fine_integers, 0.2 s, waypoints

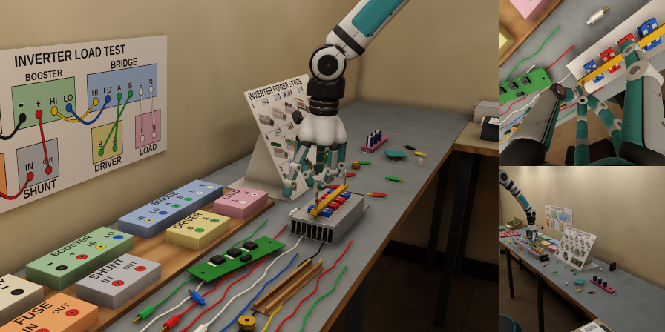R 550 167 132, 0 -1 -100, -100 0 0, 12, tips 0 -13 146, 89 -29 145, 8 12 147, -8 12 146, -90 -29 145. Base. Camera 168 1255 523, 43 -85 -30, -89 -46 5
55025,16690,13218,22213,-22174,148,1153,0,-1281,14619,8930,-2909,14477,833,1171,14655,-816,1152,14600,-8956,-2926,14504,0,0,0

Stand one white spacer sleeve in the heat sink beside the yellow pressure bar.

54950,16442,12911,22077,-22037,272,0,0,-479,14161,8936,-2922,14469,350,393,14179,-437,647,14300,-9007,-2911,14431,2,1,-1
